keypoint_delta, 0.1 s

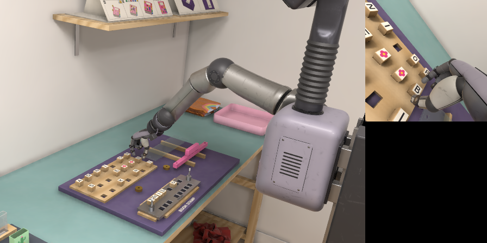R -91 667 1356, 0 100 0, -88 0 48, 16, tips 12 19 104, 13 60 105, 5 36 62, -8 34 55. Base. Camera 726, 4 36 93, 99 -11 0

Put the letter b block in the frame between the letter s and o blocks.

R500514501495500503504500498t501503500i500497500m500500500r500500500 B500500500
